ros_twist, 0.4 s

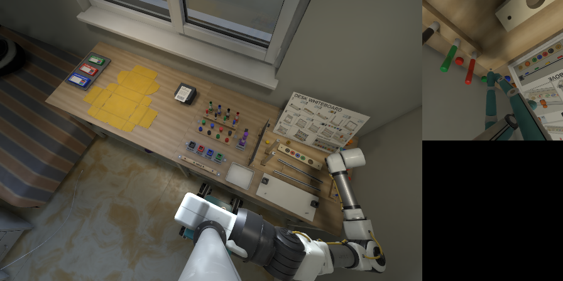R 590 -537 119, 33 -33 -89, 92 34 22, 48, tips 0 79 173, -2 8 213, -1 -3 212. Base. Camera 38 13 1155, 33 16 -93, 42 -91 -1

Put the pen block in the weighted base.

twist: {linear: {x: 0.133, y: -0.193, z: -0.071}, angular: {x: 0.00, y: -0.01, z: -0.02}}
gripper: {position: 0.045}
thumb: {thumb_x: 0.000, thumb_y: 0.000, thumb_z: 0.000}
index: {index_x: 0.000, index_y: 0.000, index_z: 0.000}
middle: {middle_x: 0.000, middle_y: 0.000, middle_z: 0.000}
cmd_vel: {linear: {x: 0.000, y: 0.000}, angular: {z: 0.000}}
